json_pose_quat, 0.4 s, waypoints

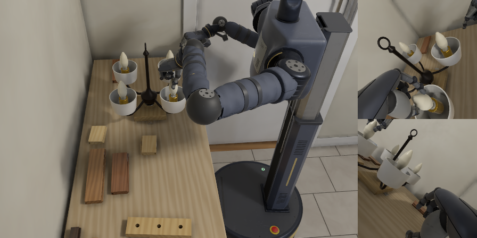R 392 -325 963, 47 24 -85, 76 38 53, 32, tips 15 14 124, 15 79 126, 6 44 74, -10 40 66, -21 39 60. L 436 27 1067, 0 0 -100, -78 62 1, 5, tips -1 -32 124, 30 -59 126, 7 -45 70, -10 -42 61, -21 -41 56. Base. Camera 389 1093 1894, 2 -72 -69, -100 -3 0
{"right": {"position": [0.392, -0.325, 0.963], "rotation": [0.145, 0.506, 0.817, 0.235], "gripper": 0.032, "thumb": [0.015, 0.014, 0.124], "index": [0.015, 0.079, 0.126], "middle": [0.006, 0.044, 0.074], "ring": [-0.010, 0.040, 0.066], "little": [-0.021, 0.039, 0.060]}, "left": {"position": [0.436, 0.027, 1.067], "rotation": [0.001, 0.436, -0.900, -0.003], "gripper": 0.005, "thumb": [-0.001, -0.032, 0.124], "index": [0.030, -0.059, 0.126], "middle": [0.007, -0.045, 0.070], "ring": [-0.010, -0.042, 0.061], "little": [-0.021, -0.041, 0.056]}, "base": [0.000, 0.000, 0.000]}

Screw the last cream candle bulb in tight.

{"right": {"position": [0.393, -0.324, 0.962], "index": [0.015, 0.079, 0.125], "middle": [0.006, 0.044, 0.075], "little": [-0.021, 0.040, 0.060]}, "left": {"position": [0.437, 0.027, 1.065], "gripper": 0.017, "thumb": [0.005, -0.023, 0.124], "index": [0.023, -0.067, 0.126], "middle": [0.006, -0.045, 0.069]}}
